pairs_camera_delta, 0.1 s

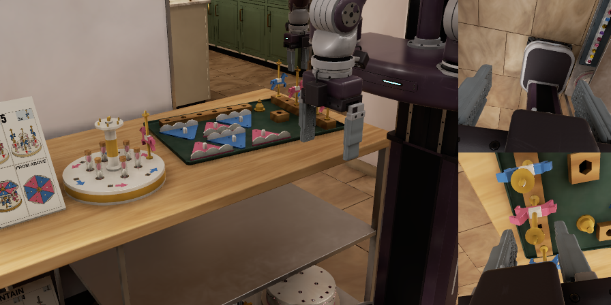R 248 -311 1929, 3 92 39, -88 20 -42, 46. L 173 -17 931, 2 92 40, -58 -31 75, 94. Base. Camera 1466, -2 -92 -40

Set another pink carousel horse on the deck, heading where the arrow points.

R: position x=+0 y=+14 z=+7 rotation rx=+0.2 ry=-0.2 rz=+0.1 grip=-3 | L: position x=+0 y=+0 z=+0 | base forward=+0 left=+0 turn_left=+0.0
